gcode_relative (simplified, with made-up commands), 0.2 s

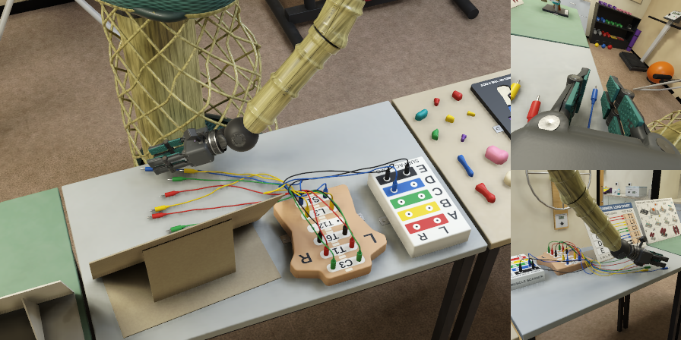R 228 -506 49, -80 -49 -35, -52 85 -1, 32. Camera 1133 -1498 1464, -35 57 -74, 86 50 -2

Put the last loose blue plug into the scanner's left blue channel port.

G91 G1 X-1.5 Y1.6 Z-1.6 A-0.1 B0.1 C-0.9 S19.9
